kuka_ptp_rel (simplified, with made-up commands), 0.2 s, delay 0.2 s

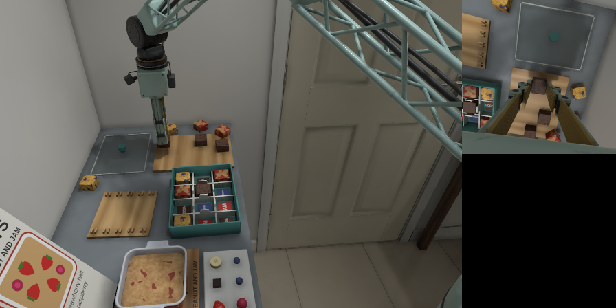R joints 49 58 66 0 57 -51, 680 -747 89, 0 0 -100, 4 -100 0, 42. Torso joints 171. Camera 534 184 677, -7 -80 -59, -100 9 0

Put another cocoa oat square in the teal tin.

PTP_REL {A1 -1.42, A2 -3.36, A3 7.79, A4 0.01, A5 -4.43, A6 1.41}
GRIP(40.0)
